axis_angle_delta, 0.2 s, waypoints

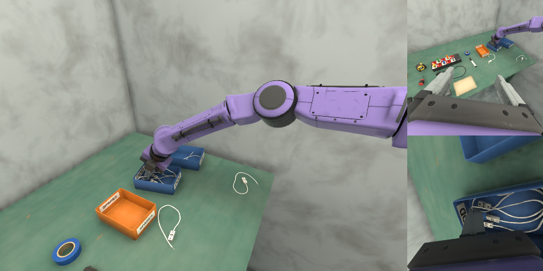R 613 -662 32, 39 -31 -87, -77 42 -49, 0. L 488 5 402, 40 -75 -52, -92 -36 -19, 94. Camera 516 -58 540, -16 -85 -51, -98 18 0

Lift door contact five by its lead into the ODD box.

right position: -0.1 0.0 0.1; rotation: 0.00 -0.55 -0.84 0.8
left position: 0.0 0.0 0.0
